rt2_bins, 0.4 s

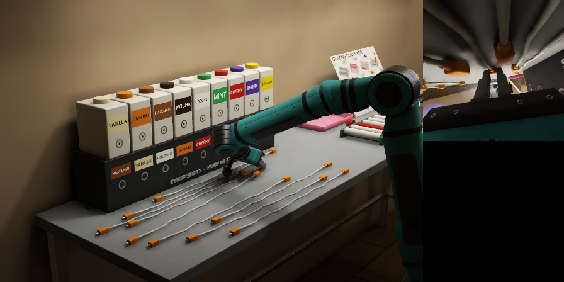R 665 -165 19, -16 -79 -59, 98 -19 0, 14. Camera -175 1549 700, 49 -82 -30, -86 -51 -2

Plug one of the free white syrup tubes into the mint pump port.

0 130 132 155 127 127 138 255
